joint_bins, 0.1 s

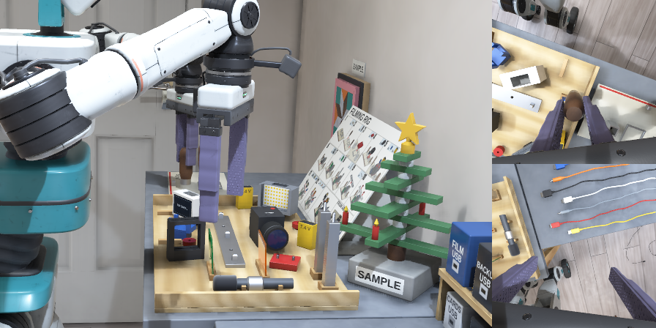R joints 133 82 -105 118 -72 111 -117, 330 -389 253, 0 0 -100, -42 -91 0, 128. L joints 115 75 -110 124 -83 90 72, 359 329 139, 0 0 -100, -42 91 0, 33. Torso joints 386. Base. Camera 168 -1322 535, 20 95 -24, 98 -19 5

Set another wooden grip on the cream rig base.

128 128 128 128 128 128 128 255 126 128 129 122 128 128 146 36 128 128 128 128
